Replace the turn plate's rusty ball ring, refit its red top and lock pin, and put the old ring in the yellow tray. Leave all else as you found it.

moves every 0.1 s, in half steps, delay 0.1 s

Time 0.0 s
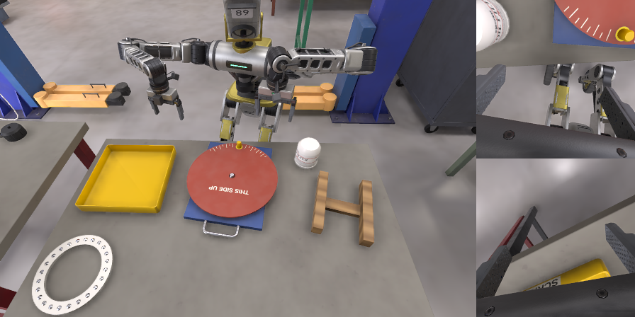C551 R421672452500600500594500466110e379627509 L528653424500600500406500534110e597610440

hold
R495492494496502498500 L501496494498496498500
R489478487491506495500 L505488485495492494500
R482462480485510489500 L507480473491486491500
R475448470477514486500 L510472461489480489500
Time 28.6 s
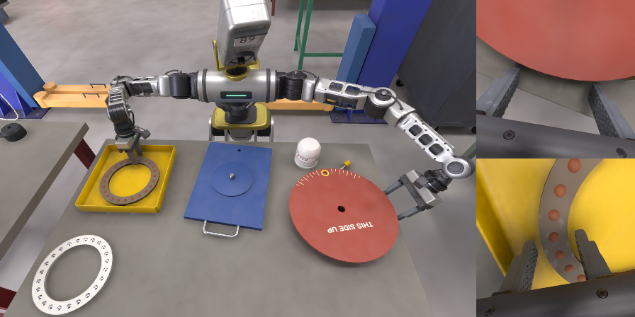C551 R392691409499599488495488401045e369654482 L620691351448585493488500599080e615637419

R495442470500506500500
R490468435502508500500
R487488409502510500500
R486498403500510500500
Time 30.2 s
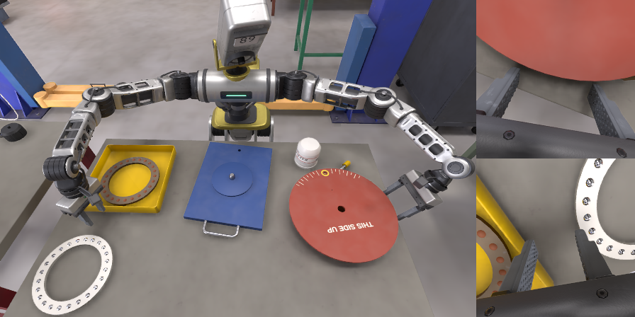C551 R381679337497599489471488405045e382627415 L620691351448585493488500599080e615637419

R491530451498506500500
R494532477498504502500
R495526492
R496514498
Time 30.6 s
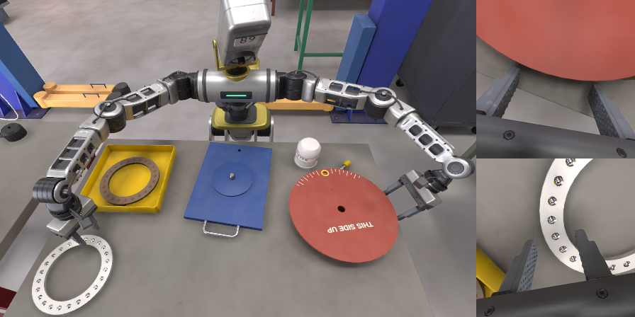C551 R380684326496599489466489407045e393631403 L620691351448585493488500599080e615637419

hold
hold
hold
R500510500
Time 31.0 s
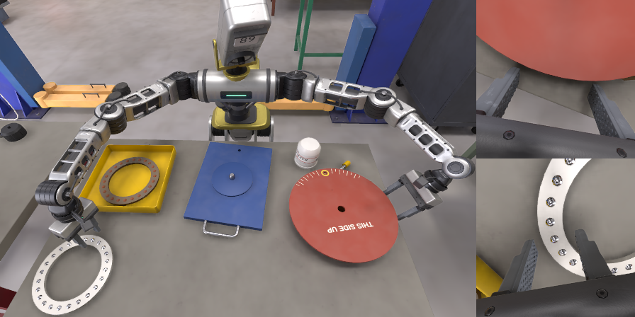C551 R379686326496599489466488407045e393632403 L620691351448585493488500599080e615637419

R502522500
R502530500
R500530500
R500528500
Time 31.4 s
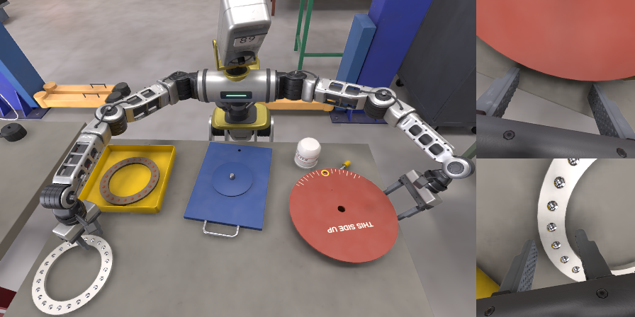C551 R380691325496599489466488407045e393633403 L620691351448585493488500599080e615637419

R502522500
R502512500
hold
hold
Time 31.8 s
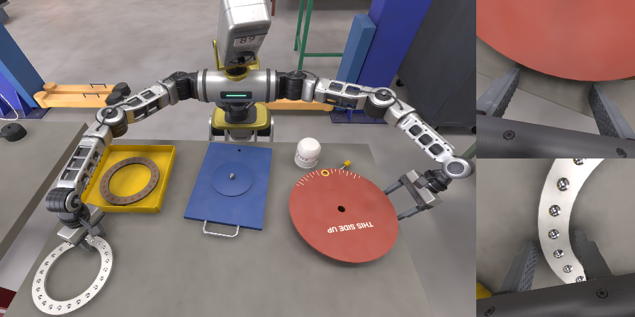C551 R380695326496599489466488407045e392636403 L620691351448585493488500599080e615637419

hold
R500500500500502500460
R500500500500502500460
R500500500500500500460
R500500500500498500490
R500500500500498500490
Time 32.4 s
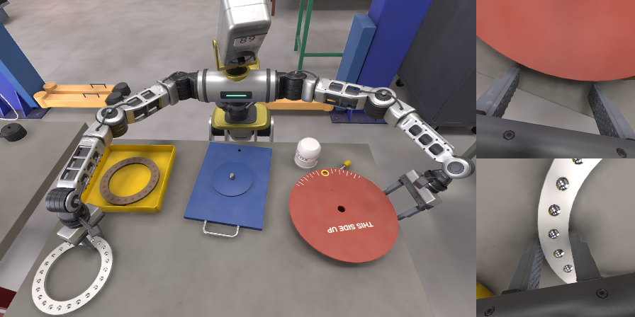C551 R380695326496599489465488407031e392636403 L620691351448585493488500599080e615637419

R500500500500500500490
hold
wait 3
R500480500
R500460500
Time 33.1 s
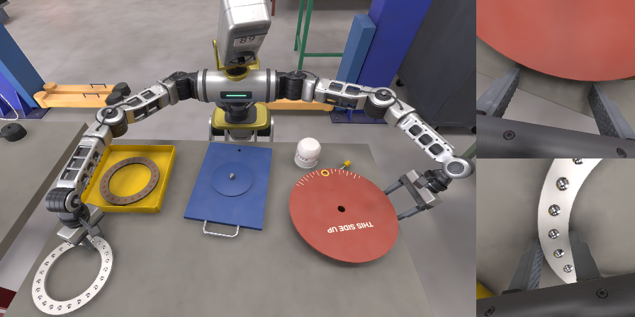C551 R380695326496599489466488407031e392636403 L620691351448585493488500599080e615637419

R502442496
R502434498e501466508
R511436507e489460515
R526446518496498500500
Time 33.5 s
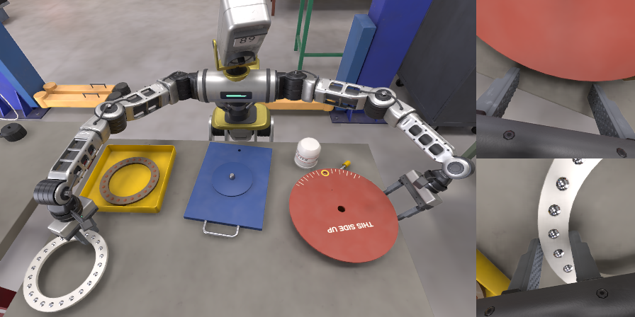C551 R380683326496599490465489407031e394631403 L620691351448585493488500599080e615637419

R547468534496496500500
R567486548498494500500
R580494558498492500500
R584496562498492500500
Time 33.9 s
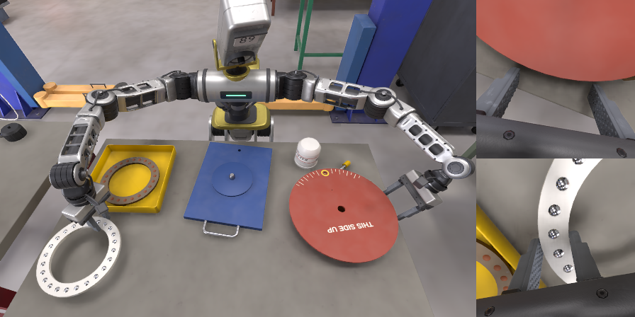C551 R392677335496599490469489406031e386625411 L620691351448585493488500599080e615636419

R584496562498494500500
R586498562498494500500
R586498562498492500500e490486521
R586496562498492498500
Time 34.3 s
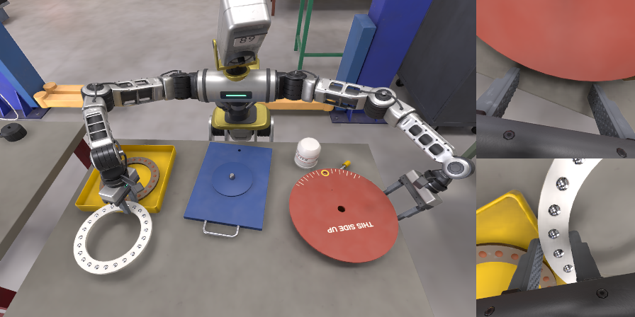C551 R411677349496599489473489404031e380623418 L620691351448585493488500599080e615636419

R586496562498494498500
R586496560498494500500
R586498560498492500500
R586496562498492500500
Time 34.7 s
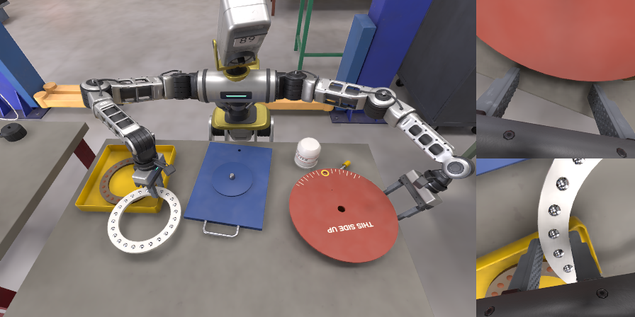C551 R430677362497599489478489403031e380620420 L620691351448585494488500599080e615637419

R586496562498492500500e521478484
R586498562498492500500e528476477
R586498560498492500500e535472472
R586496560498494498500
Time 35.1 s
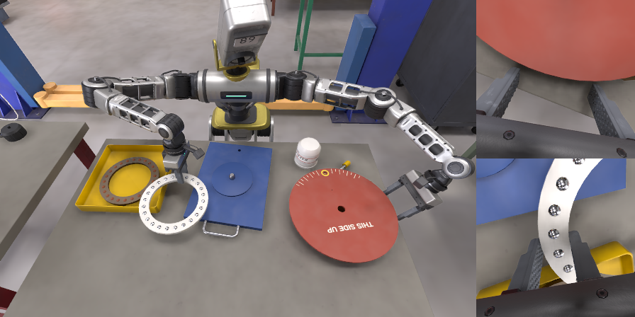C551 R449677376497599489484489402031e385616416 L620691351448585493488500599080e615637419

R586496562498494498500
R584498562498492500500
R584498562498492500500
R584496560498494500500e577466466
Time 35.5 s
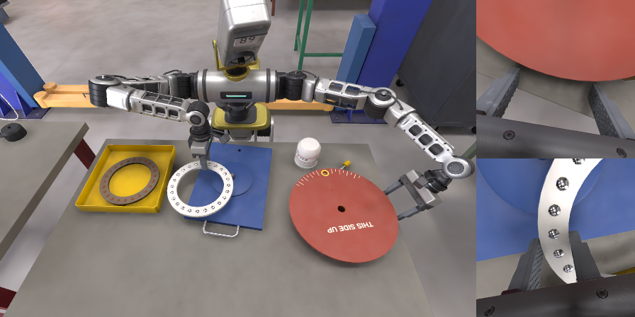C551 R467677390498599489489489401031e396610408 L620691351448585493488500599080e615637419

R584498560498494498500e585466470
R580500558496492498500e588472473
R563512546e576486478
R541526530498496500500e559498482
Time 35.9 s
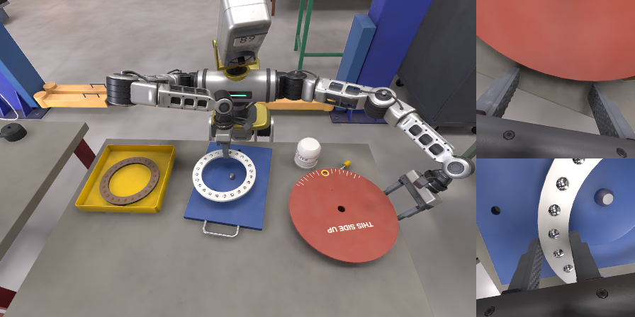C551 R485678404499599489494489401031e415604401 L620691351448585493488500599080e615636419

R521532514e537506486
R508530503e519508490
R500518500e506506495
Re504498502
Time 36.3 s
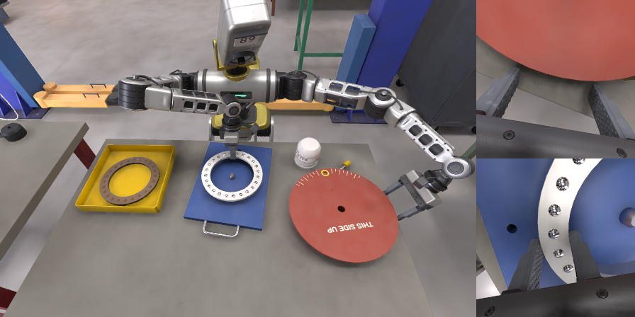C551 R489685406499599489495489401031e424606397 L620691351448585493488500599080e615637419

hold
hold
R500508500
R500518500
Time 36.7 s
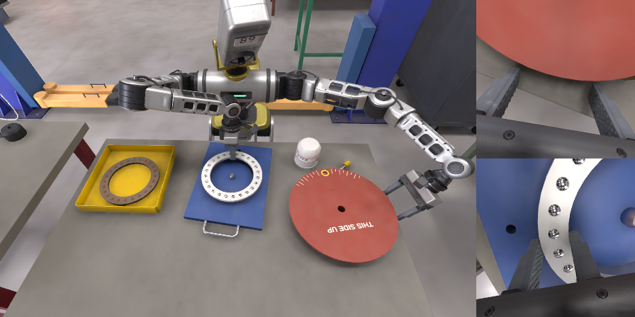C551 R489686406499599489495489401031e424606397 L620691351448585493488500599080e615637419

R500520500
R500514500
R500506498
hold
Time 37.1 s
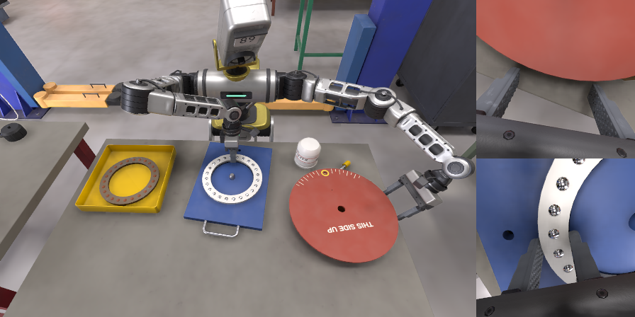C551 R489690407499599489495489401031e425608396 L620691351448585493488500599080e615637419

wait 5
R500498498
hold
hold
hold
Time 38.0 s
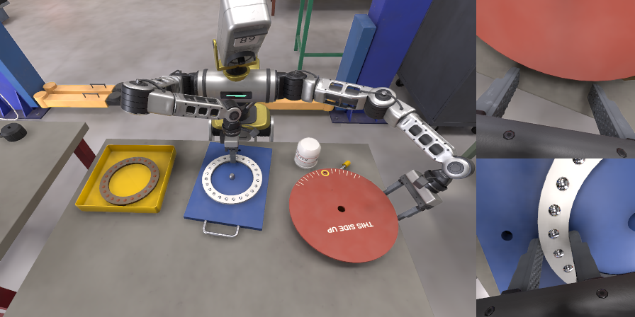C551 R489690406499599489495489401031e425608395 L620691351448585493488500599080e615637419

R500500500502500500513
hold
hold
hold
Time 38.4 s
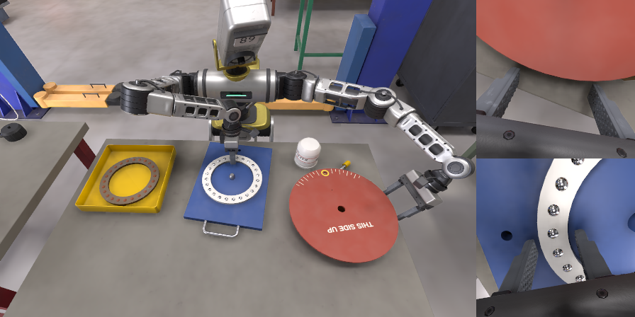C551 R489690406500599490495489401044e425608395 L620691351448585493488500599080e615637419

R500490500
R500470500
R507456489500498496500
R519450472503496490500
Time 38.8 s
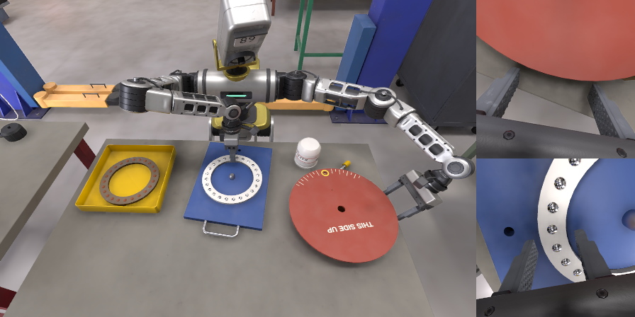C551 R489686406500599489495489401044e424607396 L620691351448585493488500599080e615637419

R535462446504494483500
R549482423504492482500
R556496410504492480500
R559500408504492480500e514540479
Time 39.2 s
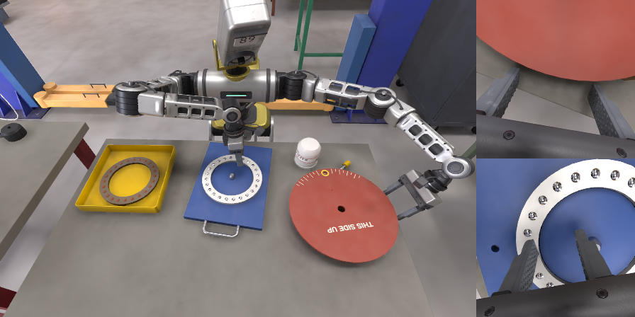C551 R498679392512599493499493400044e420610396 L620691351448585493488500599080e615637419

R559500408504494480500e522536480
R559500408504494480500
R559500406502492480500
R559500406502492480500
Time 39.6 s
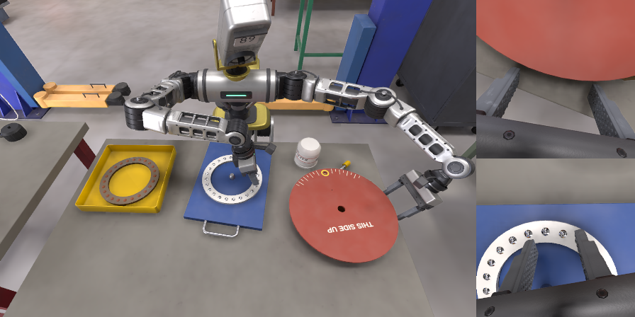C551 R511679372528596498503497400044e425619391 L620691351448585493488500599080e615637419

R559498408504494480500
R559498408504494480500
R556500412502492480500
R553502421502492482500
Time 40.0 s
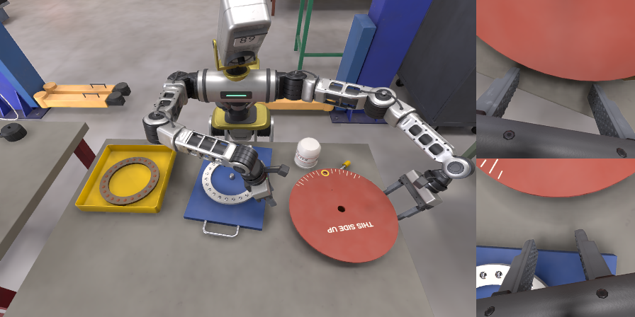C551 R523678352542591503508499400044e437629387 L620691351448585493488500599080e615637419

R542510438502494484500
R527522465501496488500
R511524485499498492500
R504514496500500496500
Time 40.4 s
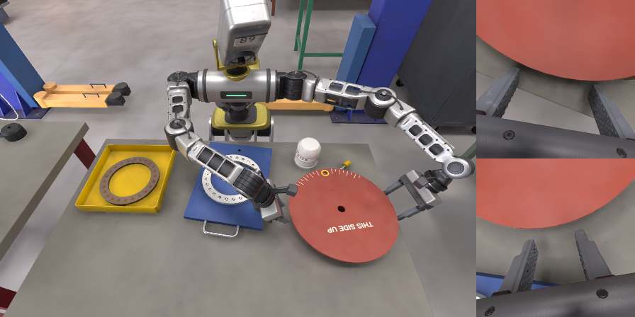C551 R531682341551586507513500401044e451637387 L620691351448585493488500599080e615637419

hold
R502500500
hold
hold
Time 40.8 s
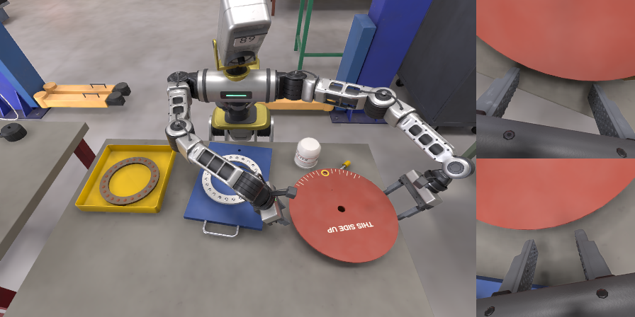C551 R531683340552585506513500401044e451638387 L620691351448585493488500599080e615637419

hold
hold
R500500502
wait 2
R504514500500500500535
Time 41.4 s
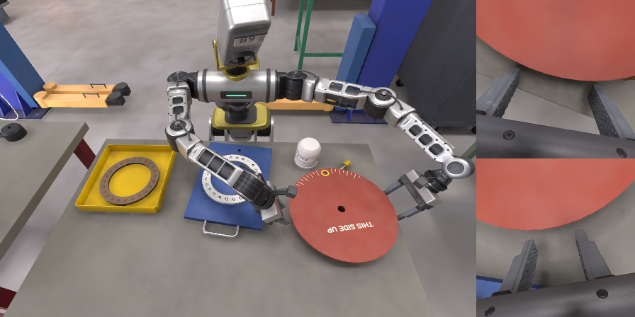C551 R531683340552585506513500401044e451638387 L620691351448585493488500599080e615637419

R508530501
R512536503
R516532502 L498500500
R518522502 L492500499
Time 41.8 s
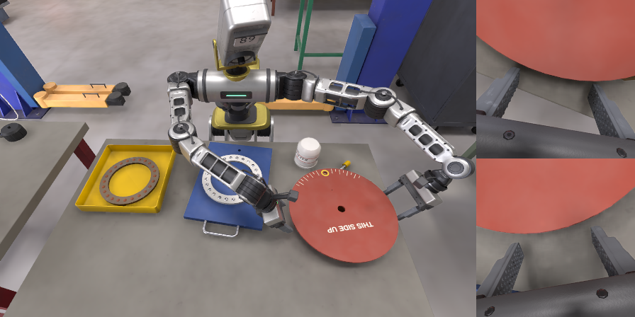C551 R533689341552585507513500401079e453641387 L620691351448585493488500599080e615637419

R520512502 L486500497
R522506504 L482500498
R520504502 L484500500
L490500499
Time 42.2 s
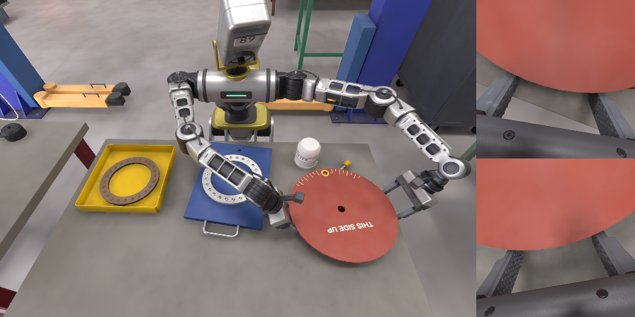C551 R537691341551586506512500401079e458643389 L617691351448585493488500599080e616636420

R508500503
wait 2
R509484505 L492484497
R508466503 L492466497
R506442503 L490442497e498476502
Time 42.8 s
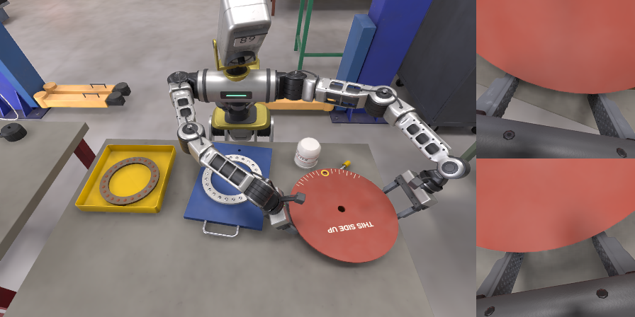C551 R537691341551586506512500401080e459643389 L617691351449586494488500599080e616636421

R501426508 L484426498
R481430510500502496500 L465432495498502502500
R461444510500504496500 L445446491498504502500
R437462510497506494500 L420462488498506504500
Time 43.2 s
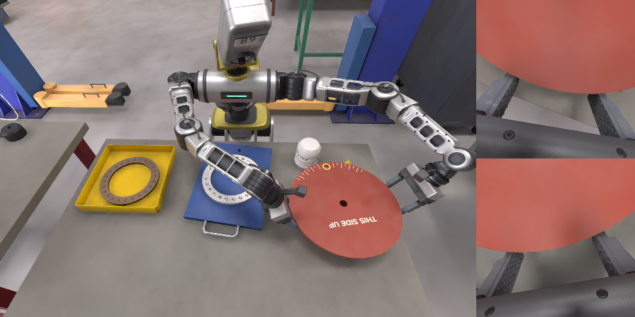C551 R535681341550586507511501401080e456637388 L615681351449586495488499599080e616632422

R419474514497506494500 L404476487498508504500
R411482519500506496500 L397482490498508502500
R414482521500506496500e395486510 L397482492498508502500e493484495
R414480528498506496500 L399482498498510504500
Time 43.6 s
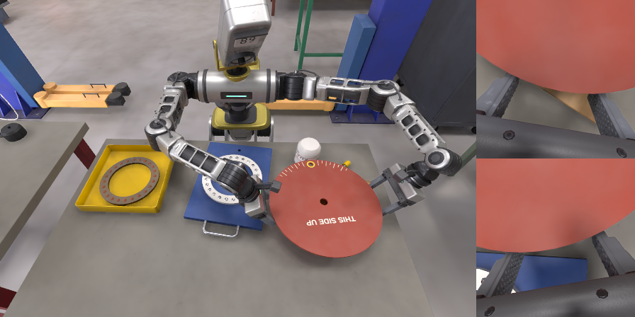C551 R518679343550586504506501400080e434635387 L597679349449586497493499600080e616631422

R417480536498508496500 L398482506498510504500
R418482544498506496500 L401484518498510504500
R423480552497506494500 L404484525498508504500
R425482560497506494500 L407484533498508504500
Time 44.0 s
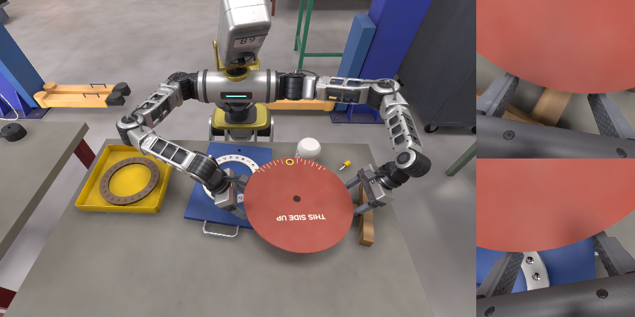C551 R498679350550586500499501400080e411634392 L578679350449586500500500600080e616630422

R430482563498506496500 L409484539500508504500e500490504
R432482567498506496500 L412484543500510504500e498486500
R432482567498506496500 L414484543500510504500
R432484567498506496500 L412484545500510504500
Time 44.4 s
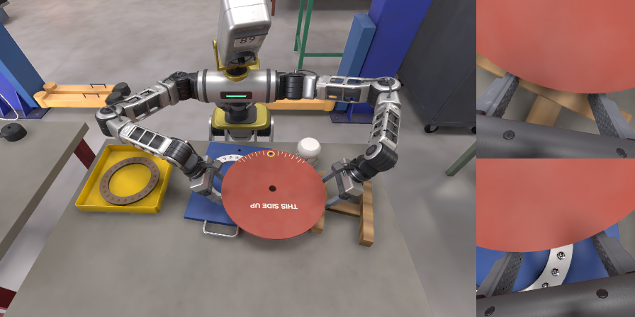C551 R480679363551586497493501400080e392633404 L560679358449586503506500600080e616629423

R432484567498506496500 L412484545500508504500
R434484569498506496500 L414486545500508504500
R434484567498506496500 L414486545500510504500e486480481
R438488562496506496500 L418488542500508504500e482478478
